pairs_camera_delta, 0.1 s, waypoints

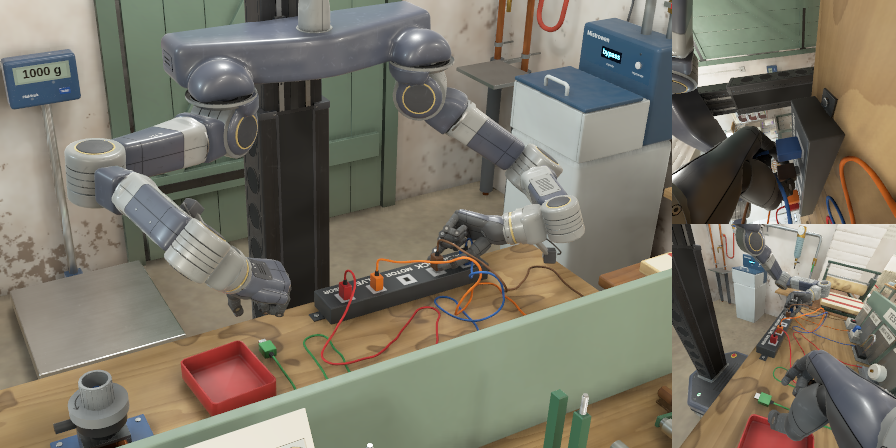R -126 127 1395, -18 61 77, 90 -22 39, 24, tips 15 20 124, 15 74 125, 7 43 74, -10 40 66, -22 39 59. L 192 68 1651, -78 62 -6, 47 52 -71, 7, tips 13 -32 123, 16 -62 127, 7 -45 62, -10 -43 56, -22 -42 51. Base. Camera 900, 0 -88 -48

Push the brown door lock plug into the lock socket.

R: position x=-1 y=+0 z=+0 grip=-1 thumb thumb_x=+0 thumb_y=+0 thumb_z=+0 index index_x=+0 index_y=+0 index_z=+0 middle middle_x=+0 middle_y=+0 middle_z=-1 ring ring_x=+0 ring_y=+0 ring_z=+0 little little_x=+0 little_y=+0 little_z=+0 | L: position x=+0 y=-2 z=+1 rotation rx=-2.1 ry=+0.6 rz=-1.1 grip=-7 thumb thumb_x=+3 thumb_y=-5 thumb_z=-1 index index_x=+1 index_y=+8 index_z=-3 middle middle_x=+0 middle_y=+1 middle_z=+7 ring ring_x=+0 ring_y=+2 ring_z=+6 little little_x=+1 little_y=+2 little_z=+5 | base forward=+0 left=+0 turn_left=+0.0
